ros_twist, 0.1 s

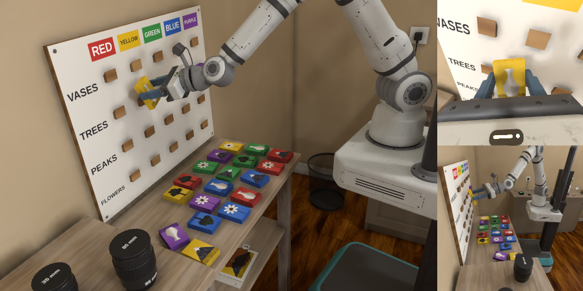R 601 478 1127, 88 40 -23, 45 -86 23, 55. Camera -200 1028 1436, 62 -63 -47, -74 -66 -9

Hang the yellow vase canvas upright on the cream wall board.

twist: {linear: {x: 0.022, y: -0.044, z: 0.113}, angular: {x: 0.46, y: -0.34, z: -0.36}}
gripper: {position: 0.054}
